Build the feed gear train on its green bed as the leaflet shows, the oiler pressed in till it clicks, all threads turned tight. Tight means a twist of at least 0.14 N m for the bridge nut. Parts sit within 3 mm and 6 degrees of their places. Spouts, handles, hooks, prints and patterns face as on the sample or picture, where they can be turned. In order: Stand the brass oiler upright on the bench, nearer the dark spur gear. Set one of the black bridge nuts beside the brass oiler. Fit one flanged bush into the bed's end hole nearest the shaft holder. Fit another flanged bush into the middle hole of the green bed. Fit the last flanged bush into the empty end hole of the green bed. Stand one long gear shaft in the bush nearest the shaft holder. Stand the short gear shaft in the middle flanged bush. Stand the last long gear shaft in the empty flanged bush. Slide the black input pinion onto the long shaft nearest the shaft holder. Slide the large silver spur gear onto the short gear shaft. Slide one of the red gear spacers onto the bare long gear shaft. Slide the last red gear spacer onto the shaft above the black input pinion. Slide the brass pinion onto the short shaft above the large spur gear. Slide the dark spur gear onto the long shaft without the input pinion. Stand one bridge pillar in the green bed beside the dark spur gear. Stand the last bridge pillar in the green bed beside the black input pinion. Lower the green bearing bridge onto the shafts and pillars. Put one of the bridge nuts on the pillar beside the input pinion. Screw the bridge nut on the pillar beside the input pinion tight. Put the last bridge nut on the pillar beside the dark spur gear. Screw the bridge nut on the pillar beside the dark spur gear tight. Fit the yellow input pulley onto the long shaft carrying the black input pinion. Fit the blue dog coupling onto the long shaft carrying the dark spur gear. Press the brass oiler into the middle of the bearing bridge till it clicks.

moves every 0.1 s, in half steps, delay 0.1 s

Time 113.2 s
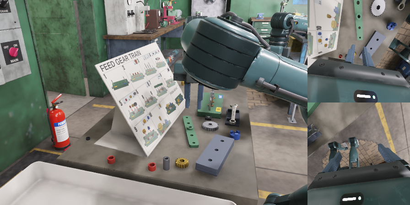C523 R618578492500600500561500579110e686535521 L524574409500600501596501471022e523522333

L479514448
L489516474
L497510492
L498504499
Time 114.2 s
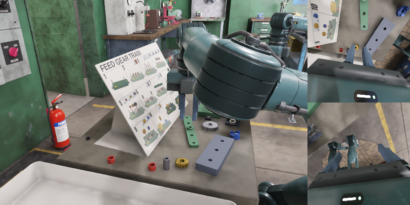C523 R616578493500600500560500580110e682535525 L521577401499600500596501473022e526526326

B532475554
B538471563
B540470567
B538471565
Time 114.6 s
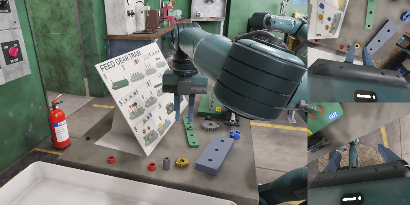C523 R596578505500600500546500589110e653535549 L517577399499600500599501489022e534526326

B534474558
B527479546
B518486531
B508494514
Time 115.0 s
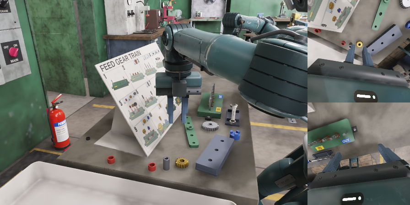C523 R574578514500600500531500595110e627535565 L512577397500600500600500504022e541526327

hold
hold
hold
hold
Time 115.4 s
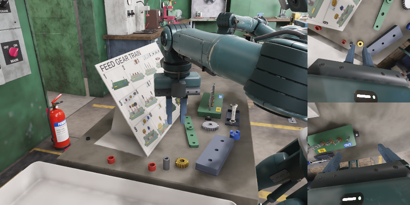C523 R572578514500600500530500595110e626535565 L512577396499600500600501506022e541526326

hold
R489504500500510500460
R473508502500520500460
R451516503500530500460
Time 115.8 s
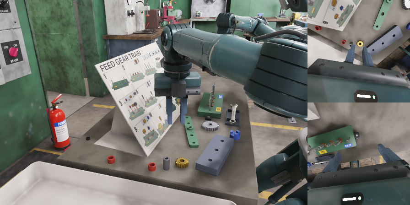C523 R570579514500600500537500593110e624534565 L512577396499600500600501506022e541526327

R433522504500536500500
R416528503500542500500
R406530506500546500500e427484482
R402532506499550502460
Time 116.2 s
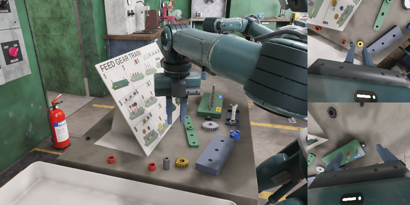C523 R553584515501600500562499578093e611532562 L512577396499600500600501506022e541526327

R402530506501550503460
R404534505500550500460
R410534503500548500468
R427532504501546503500
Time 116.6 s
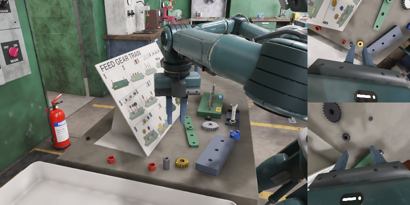C523 R533591517502600500586498551057e595532557 L512577396499600500600501506022e541526327

R445528503501542503500
R466524503499536502500e477502488
R482520501499530502500
R493514501499520502500
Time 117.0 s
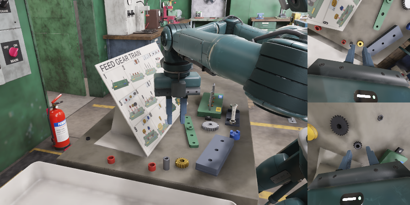C523 R525596517500600500597499526043e589533554 L512577396499600500600501506022e541526327

R498510499500510500500
R500506500
R500504500
hold
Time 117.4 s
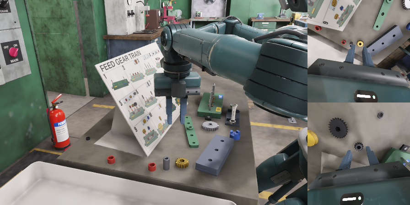C523 R525598517500600501598499522043e589533554 L512577396499600500600501506022e541526327

hold
hold
R500514500
R502528501
R502536501
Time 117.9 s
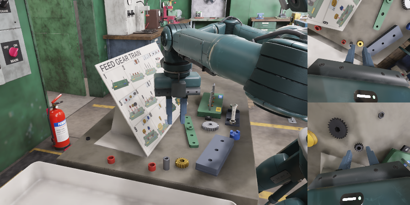C523 R525601517501600500598499522043e589535554 L512577396499600500600501506022e541526327

R500534500
R500524500
R500512500
R499504502
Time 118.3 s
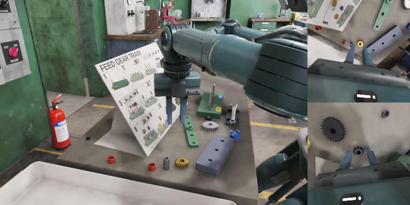C523 R525606518501600500598499522043e588537555 L512577396499600500600501506022e541526327

hold
R500500500
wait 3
R500500500502500501460
R500500500502500501460
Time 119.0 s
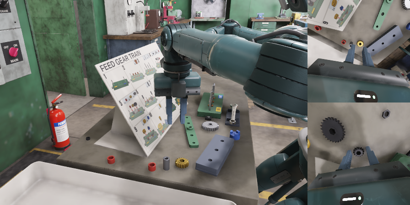C523 R525606518500600501598499522043e588537555 L512577396499600500600501506022e541526327

R500500500500500500461
hold
hold
hold
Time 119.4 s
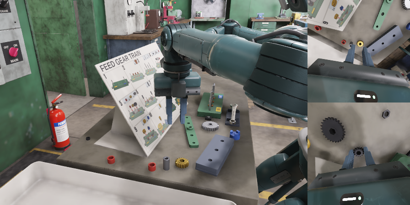C523 R525606518500600501598500522029e588537555 L512577396499600500600501506022e541526327

R500492500
R500478500500498500500
R501454498500496500500
R503428497500494500500
R515412491500492500500e517462501
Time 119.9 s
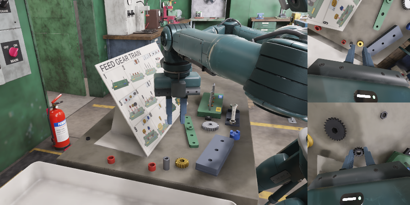C523 R525600517500600501597500524029e589534555 L512577396499600500600501506022e541526327

R532408481500490500500e523458501
R555426467500490500500e530468506
R575452451500490500500e531478509
R583474437501488498500e524482506
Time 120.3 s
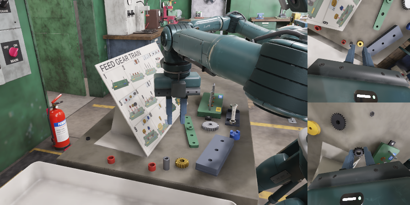C523 R533583512499600501595500530029e596527556 L512577396500600500600500506022e541526327

R578486424501488498500e506482496
R566490411501488498500e485478485
R551492400498488499500e464472472
R538494401498490499500
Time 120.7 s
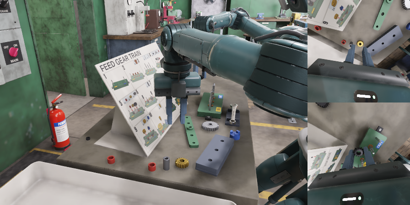C523 R549579495500600502592500539029e593522553 L512577396499600500600501506022e541526327

R526500413498490499500
R517508434498490499500
R510514456498492499500
R506516476500494500500
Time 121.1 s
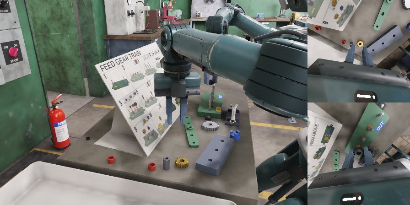C523 R553580479500600501589500545029e584519546 L512577396499600500600501506022e541526327

R502514490
R499510497
R498506499
R500504500
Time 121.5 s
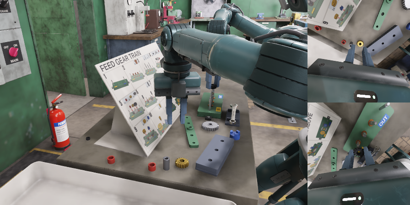C523 R554582477499600501588500547029e583519545 L512577396499600500600501506022e541526327

hold
hold
hold
R500502500500498500500
R498504499
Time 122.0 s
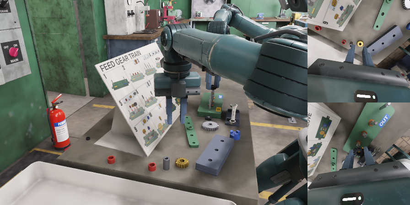C523 R554583477499600501588500547029e583520545 L512577396499600500600501506022e541526327

R498508499
R498510499
R500512500
R500512500
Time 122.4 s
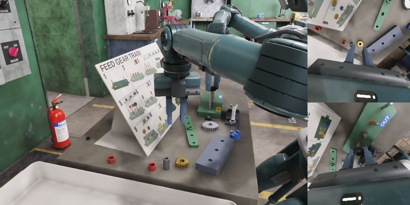C523 R553585477499600501588500548029e582521545 L512577396499600500600501506022e541526327

R500512500
R500510500
R500510500
R500512500
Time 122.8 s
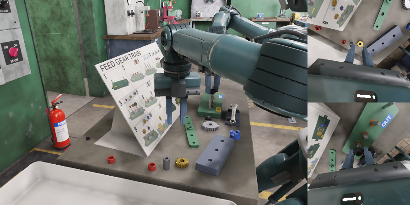C523 R553587477499600501588500548029e581522545 L512577396499600500600501506022e541526327

R500512500
R500512500
R500512500e500500500
R500512500
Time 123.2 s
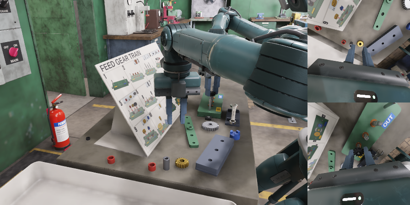C523 R553590477500600501588500548029e581523545 L512577396499600500600501506022e541526327

R500510500
R502510501
R500512500
R500512500
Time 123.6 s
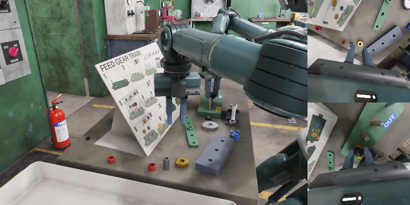C523 R554593477499600501588500548029e580524545 L512577396499600500600501506022e541526327

R500512500
R500510500
R500510500
R500510500
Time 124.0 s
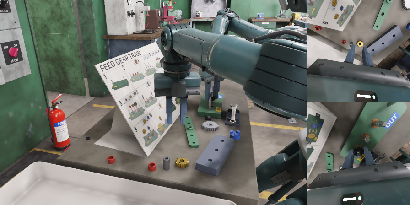C523 R553595477499600501588500548029e580525545 L512577396499600500600501506022e541526327

R500512500
R500512500
R500512500
R500512500
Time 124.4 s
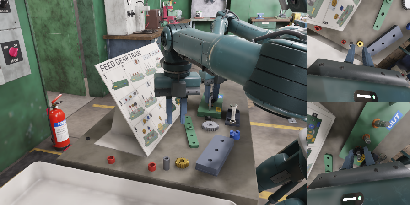C523 R553598477499600501588500548029e579526545 L512577396499600500600501506022e541526327

R500512500
R500510500
R500510500
R500512500
